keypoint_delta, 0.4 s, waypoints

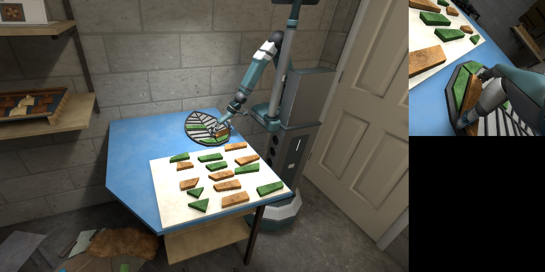R 125 670 1082, -1 100 1, -92 -1 -39, 96, tips 15 -13 123, 21 106 124, 4 105 126. Base. Camera 711, 1 54 84, 100 -2 0

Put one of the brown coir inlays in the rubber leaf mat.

R501512500491502497505500503t500503501i500498501m500499500 B500500500
